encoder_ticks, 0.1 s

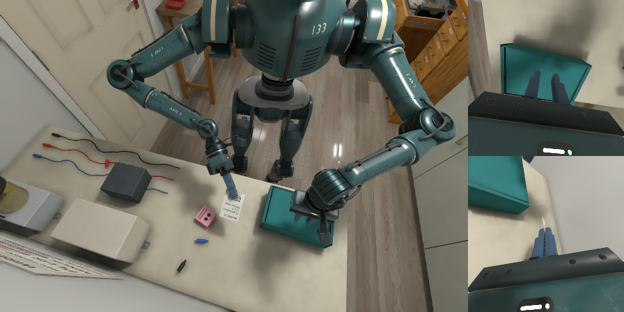R joints 60 59 -94 126 -10 -39 14, 471 -120 143, 78 47 -42, 52 -10 85, 0. L joints 77 24 -84 83 75 -87 47, 522 89 128, 6 -1 -100, -20 -98 0, 24. Torso joints 482. Base. Camera 713 -93 764, -51 -6 -86, -11 99 0
2727,2721,973,3477,1935,1605,2204,0,2925,2320,1093,2991,2906,1061,2583,24,482,0,0,2048

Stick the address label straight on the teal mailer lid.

2710,2576,982,3453,1949,1485,2182,0,2925,2321,1093,2991,2906,1061,2582,24,482,0,0,2048
